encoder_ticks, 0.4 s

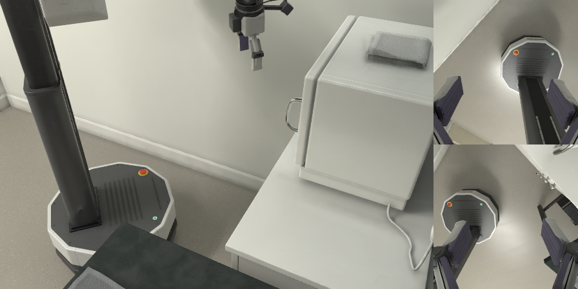R joints 163 62 109 -64 -58 17, 454 -492 1137, 9 11 -99, 0 -99 -11, 83. L joints 141 0 125 0 -16 0, 447 247 1085, 0 0 -100, 0 -100 0, 96. Torso joints 810. Camera 92 -1403 1642, 22 75 -63, 95 -30 -2
3898,2755,3292,1320,1392,2239,83,3656,2048,3476,2048,1869,2048,96,810

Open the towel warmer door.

3743,2782,3235,1431,1705,2075,70,3657,2048,3477,2047,1870,2049,96,810
